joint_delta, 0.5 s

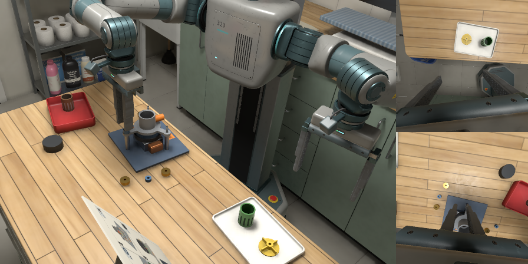R joints 103 14 -88 83 -79 96 -98, 633 -5 136, 2 0 -100, -21 -98 0, 29. L joints 111 75 -88 102 101 -110 29, 500 518 168, 0 -1 -100, 0 -100 1, 128. Torso joints 618. Camera 1188 658 777, -63 -47 -62, -63 78 5

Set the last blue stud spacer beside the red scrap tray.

R500537505563511504528500 L500500500500499500499500
